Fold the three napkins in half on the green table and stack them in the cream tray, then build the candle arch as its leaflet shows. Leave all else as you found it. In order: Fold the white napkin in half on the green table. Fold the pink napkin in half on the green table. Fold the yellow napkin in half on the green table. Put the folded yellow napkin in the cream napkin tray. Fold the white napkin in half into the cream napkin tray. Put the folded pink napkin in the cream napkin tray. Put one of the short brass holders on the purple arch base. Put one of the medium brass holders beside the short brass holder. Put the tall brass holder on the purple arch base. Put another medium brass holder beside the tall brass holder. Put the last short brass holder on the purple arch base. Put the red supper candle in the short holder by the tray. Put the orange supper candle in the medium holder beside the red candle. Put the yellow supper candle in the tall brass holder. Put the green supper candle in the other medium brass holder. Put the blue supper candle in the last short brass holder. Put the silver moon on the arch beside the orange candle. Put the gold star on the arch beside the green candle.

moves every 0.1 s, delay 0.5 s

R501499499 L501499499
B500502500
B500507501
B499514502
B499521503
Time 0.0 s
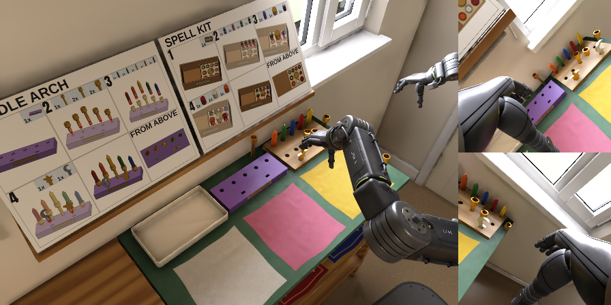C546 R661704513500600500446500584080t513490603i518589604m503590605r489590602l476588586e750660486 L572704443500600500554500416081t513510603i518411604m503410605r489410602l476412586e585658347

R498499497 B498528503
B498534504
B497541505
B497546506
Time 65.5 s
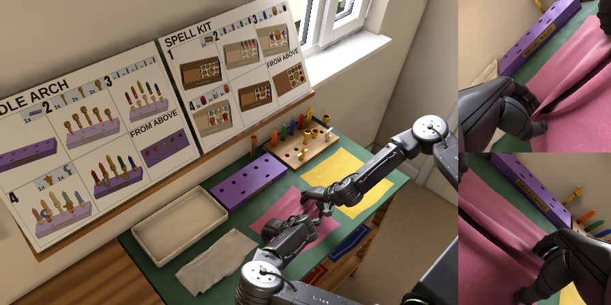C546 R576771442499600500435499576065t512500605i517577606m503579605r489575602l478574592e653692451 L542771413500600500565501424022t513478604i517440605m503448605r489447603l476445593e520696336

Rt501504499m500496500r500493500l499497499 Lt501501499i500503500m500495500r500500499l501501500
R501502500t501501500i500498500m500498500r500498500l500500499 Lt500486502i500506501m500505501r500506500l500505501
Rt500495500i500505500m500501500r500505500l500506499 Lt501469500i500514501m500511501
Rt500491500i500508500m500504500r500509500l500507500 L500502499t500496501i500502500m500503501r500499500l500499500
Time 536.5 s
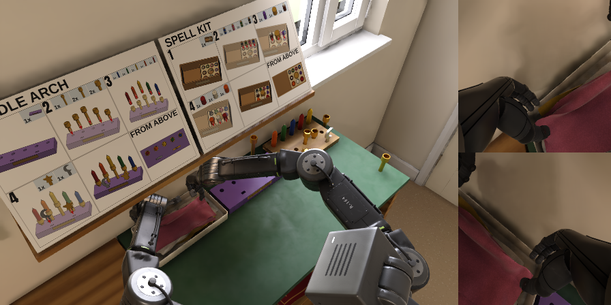C546 R478751443503600496435505576033t512516604i518563605m503563605r489563602l477565592e564685413 L442751416503600496565495424035t513485605i518437605m503437605r490437602l477435592e462687326

hold
hold
R500500499
hold
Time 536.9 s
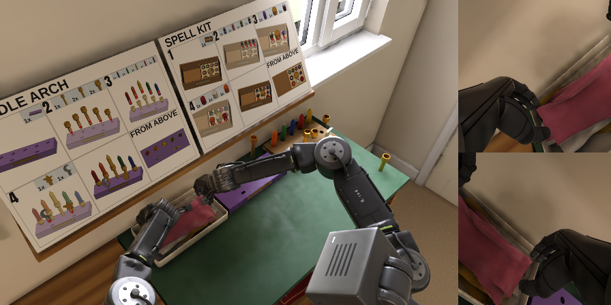C546 R486746434499600501435499576038t512514604i518565605m503565605r489565602l477566592e572679415 L450746407499600501565501424038t513486605i518436605m503436605r490435602l477433592e457679318

L502498493500501500500l500501500
L503498483501503501500
L504498474501506501500
L505498467502507501500
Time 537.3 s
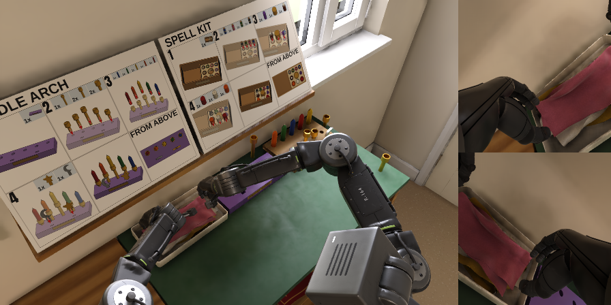C546 R487745432499600502435498576038t512514604i518565605m503565605r489565602l477566592e575676416 L452745405499600501565502424038t513486605i518436605m503436605r490435602l477433592e456676315

L506498462502508501500e487493466
L507499459502509501500
L507500457502510501500
L508503456502511501500
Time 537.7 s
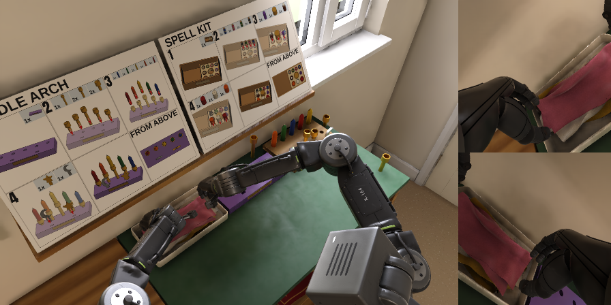C546 R487745432499600502435498576038t512514604i518565605m503565605r489565602l477566592e575676416 L452745401498600502563503422038t513486605i518436605m503436605r490435602l477434592e454675311

L508508455502511501500l500499500e485516453
L507513455503512502500e486522451
L506516456503513502500e488526450
L506518458504513502500e491528449
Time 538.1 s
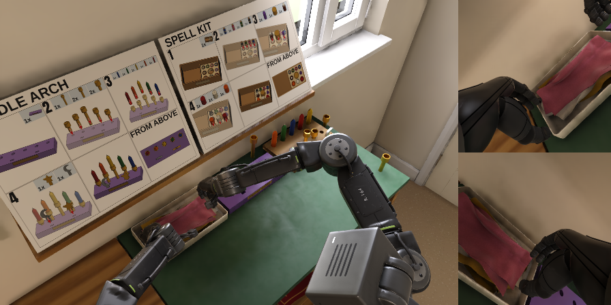C546 R487745431499600502435498576038t512514604i518565605m503565605r489565602l477566592e575676416 L454744388497600505555506417038t513486605i518436605m503436605r490435602l477434592e449673298

L506517460504512501500e495528451
L505517462503511501500
L505515465503511501500
L505515468503510501500e504521459
